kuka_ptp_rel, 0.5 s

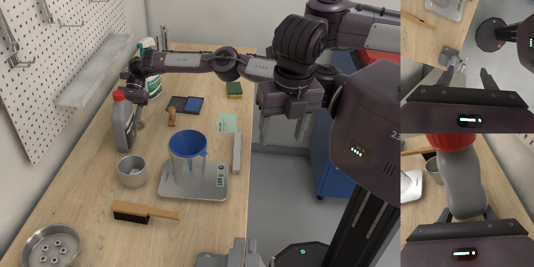R joints 90 70 -129 19 -26 83 -126, 482 -712 989, 60 46 -66, 60 -80 0, 61. L joints 164 -14 -125 71 -65 85 -127, 395 -97 1296, 0 0 -100, -89 46 0, 64. Torso joints 730. Camera 833 223 1739, -45 -62 -64, -81 59 0

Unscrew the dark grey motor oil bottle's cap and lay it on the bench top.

R: PTP_REL {A1 12.93, A2 -0.56, A3 -10.85, A4 0.91, A5 -10.15, A6 1.54, A7 -6.68}
R: GRIP(50.6)
L: PTP_REL {A1 1.95, A2 2.65, A3 -0.81, A4 4.32, A5 12.95, A6 -0.48, A7 -12.50}
